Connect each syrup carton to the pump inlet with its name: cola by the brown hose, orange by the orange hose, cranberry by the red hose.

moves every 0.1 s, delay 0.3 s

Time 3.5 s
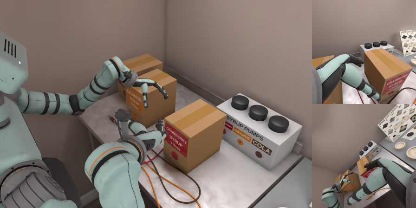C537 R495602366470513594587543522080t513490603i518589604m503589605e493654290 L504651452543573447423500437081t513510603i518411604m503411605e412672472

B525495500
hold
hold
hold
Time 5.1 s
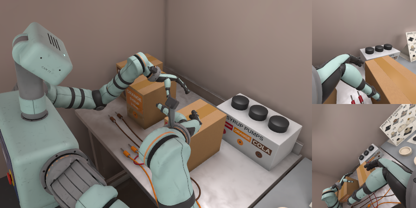C537 R513602373470513595587543522080t513490603i518589604m503589605e514654299 L522650459543573447423500437081t513510603i518411604m503411605e434672482

Lm503525466
hold
Lm500502493
Lm500501495
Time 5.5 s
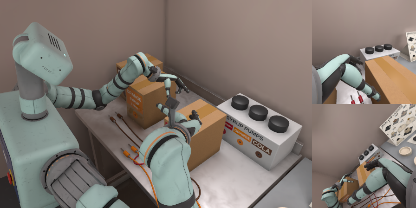C537 R513602373470513595587543522080t513490603i518589604m503589605e514654299 L522650459543573447423500437063t513510603i514411604m505460578e434672482

Lt500498501i500503501
L500502501501499500500t500495501
L501507502
L501512501t500493502i500507502m500500499
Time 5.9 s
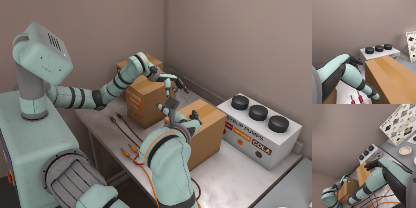C537 R513602374470513595587543522080t513490603i518589604m503589605e514654299 L522650459543573447423500437060t513511603i513412604m505463564e434672482

L501514499t500499500i500501500
L501512498t500497501i500504501
L500511499t500491501i500510501m500500498
L500514498t500502500i500496499m500500501
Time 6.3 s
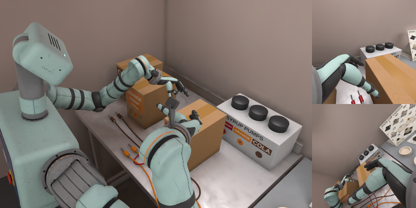C537 R513602373470513595587543522080t513490603i518589604m503589605e514654299 L523655460543574448423500436051t513504605i513418606m505464562e433673481

L500517497m500500501
L501514496
L502509496
L501505498
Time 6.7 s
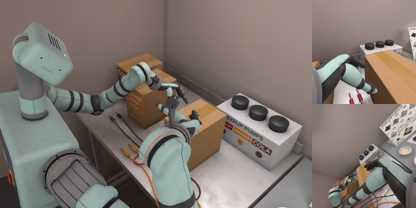C537 R513602373470513595587543522080t513490603i518589604m503589605e514654299 L524661459543574448423500436046t513502606i513423607m505464562e431677479

hold
hold
hold
L501498497
